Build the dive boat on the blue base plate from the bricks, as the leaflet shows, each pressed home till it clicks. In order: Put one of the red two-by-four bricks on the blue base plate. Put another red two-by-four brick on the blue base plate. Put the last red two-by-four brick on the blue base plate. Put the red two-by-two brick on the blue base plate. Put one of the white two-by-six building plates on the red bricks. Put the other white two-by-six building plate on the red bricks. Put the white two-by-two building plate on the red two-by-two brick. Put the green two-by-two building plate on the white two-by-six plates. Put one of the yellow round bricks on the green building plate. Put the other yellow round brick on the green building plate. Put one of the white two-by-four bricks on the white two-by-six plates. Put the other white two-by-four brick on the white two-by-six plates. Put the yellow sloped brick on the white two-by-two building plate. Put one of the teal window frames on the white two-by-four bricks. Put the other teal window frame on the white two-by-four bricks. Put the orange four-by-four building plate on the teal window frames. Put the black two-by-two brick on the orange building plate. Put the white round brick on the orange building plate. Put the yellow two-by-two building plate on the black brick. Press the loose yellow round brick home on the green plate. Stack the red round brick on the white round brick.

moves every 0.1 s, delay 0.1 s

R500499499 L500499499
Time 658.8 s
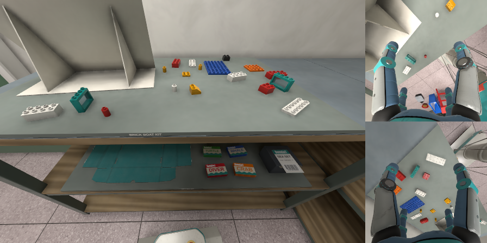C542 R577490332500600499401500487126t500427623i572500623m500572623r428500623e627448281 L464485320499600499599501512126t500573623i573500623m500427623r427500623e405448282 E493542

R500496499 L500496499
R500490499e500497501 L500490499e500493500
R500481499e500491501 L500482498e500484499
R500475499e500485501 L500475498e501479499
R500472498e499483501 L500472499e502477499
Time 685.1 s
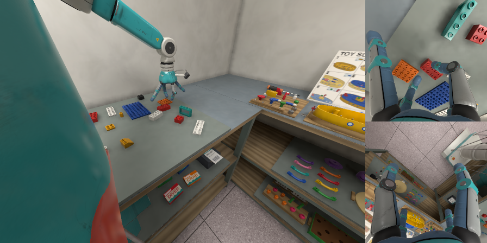C534 R631493216499600500438500578126t500427623i572500623m500572623r428500623e613458148 L484562392500600500562500422032t500523623i594500610m500477623r406500610e435472352 E552534

hold
L496500498
L492502497500501500500
L486503495
L482504493500501500500
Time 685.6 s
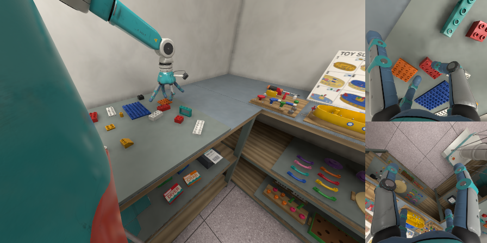C534 R631493216499600500438500578126t500427623i572500623m500572623r428500623e613458148 L482563391500600500562500421032t500523623i594500610m500477623r406500610e434471352 E552534

L484504493
L489503495
hold
L497499500
hold
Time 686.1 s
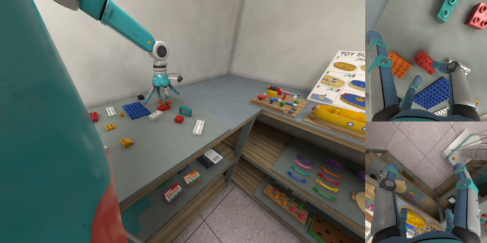C534 R631493216499600500438500579126t500427623i572500623m500572623r428500623e613458148 L476564389500600500561500421032t500523623i594500610m500477623r406500610e429470351 E552534

hold
L500502499
L500506499
L499511499500501500500
L499514500
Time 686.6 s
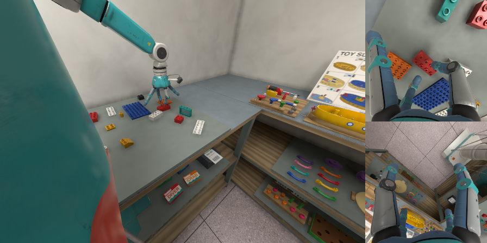C534 R631493216499600500438500579126t500427623i572500623m500572623r428500623e613458148 L476567389500600500561500421032t500523623i594500610m500477623r406500610e430472351 E552534

L500512500
L500508500
L499503499
L499500499
hold
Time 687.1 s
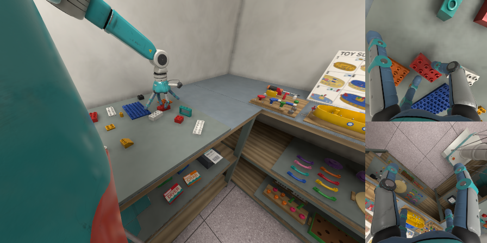C534 R631493216499600500438500579126t500427623i572500623m500572623r428500623e613458148 L476572389500600500560500420032t500523623i594500610m500477623r406500610e432475351 E552534

hold
L500499500500499499500
hold
L500498500
hold
hold
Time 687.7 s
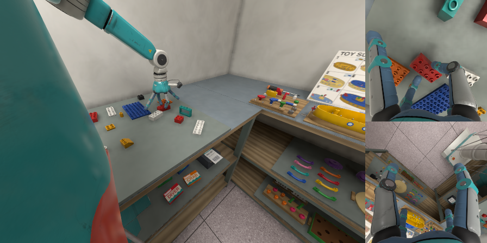C534 R631493216499600500438500579126t500427623i572500623m500572623r428500623e613458148 L476572389501600500561499421032t500523623i594500610m500477623r406500610e431475351 E552534

hold
Lt500495500i502500498m500505500r498500498
hold
Lt500495500m500506500
Lt500495500m500506500
